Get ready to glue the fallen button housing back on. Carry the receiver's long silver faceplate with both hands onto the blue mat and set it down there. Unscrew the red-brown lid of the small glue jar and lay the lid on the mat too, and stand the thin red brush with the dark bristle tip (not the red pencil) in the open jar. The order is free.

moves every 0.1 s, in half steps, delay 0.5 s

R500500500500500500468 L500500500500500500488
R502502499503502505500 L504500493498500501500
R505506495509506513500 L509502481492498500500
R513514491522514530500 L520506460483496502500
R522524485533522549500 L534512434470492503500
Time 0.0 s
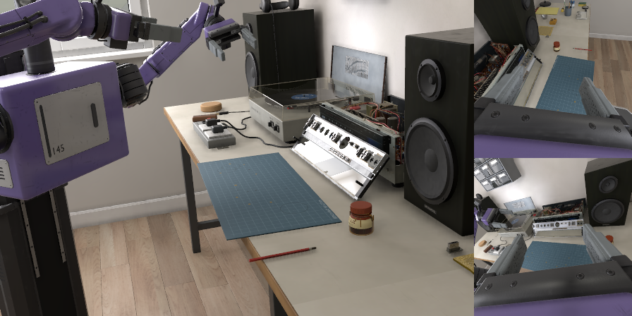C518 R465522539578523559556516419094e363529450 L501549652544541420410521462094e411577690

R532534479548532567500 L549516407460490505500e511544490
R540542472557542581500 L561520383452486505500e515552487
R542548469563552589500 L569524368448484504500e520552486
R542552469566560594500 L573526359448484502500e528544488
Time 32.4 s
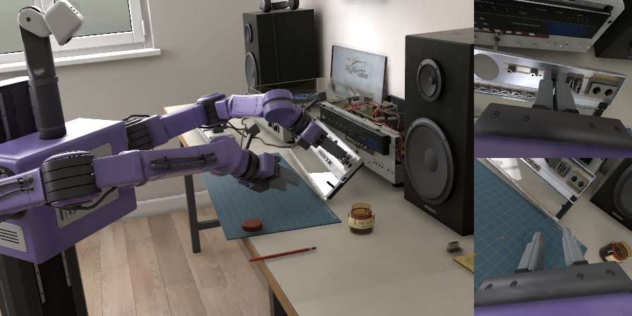C518 R526618564572548549569455443032e422578484 L562616602573568506509498400009e477593669

hold
R508502502505506495500
hold
hold
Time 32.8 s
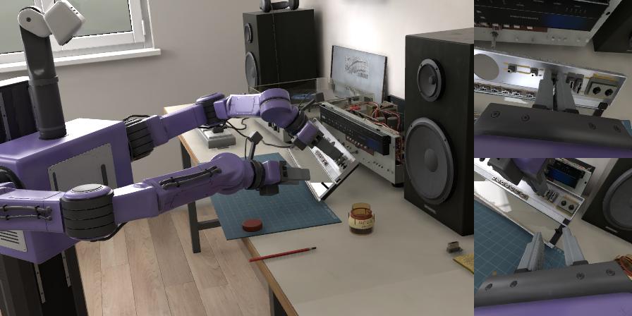C518 R534618572583526549555456429032e426596487 L560617601572569504507498400009e477593669

hold
hold
R498498500
hold
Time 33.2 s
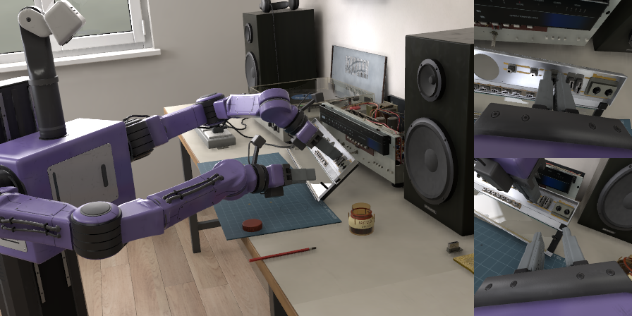C518 R537618573587519546549459423032e427607491 L560617601572569503507498400009e476593670

hold
L496496499
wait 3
R500500500
R503502503
R507506504
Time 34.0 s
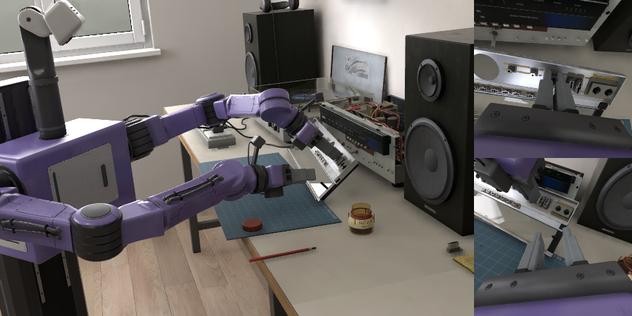C518 R537618573587518545549459423032e427608491 L560617601572569503507498400009e476593670

R515512508
R524516510
R532520514
R536522515
R534522512500500498500
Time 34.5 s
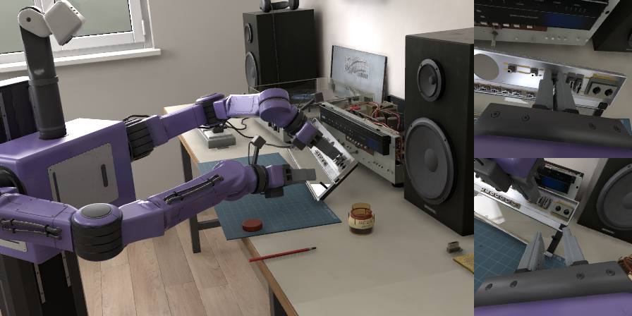C518 R537618573587518545549459423032e427608491 L559617601572569503507498400009e476593670

R529518509
R521514507
R515510506
hold
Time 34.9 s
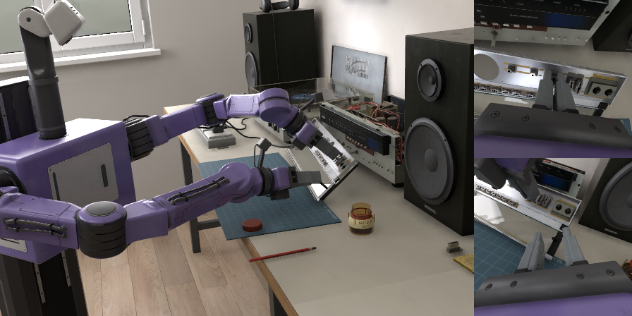C518 R540620574587518545549459423032e428609495 L559617601572569503507498400009e476593670

hold
hold
R500498500500500500468
hold
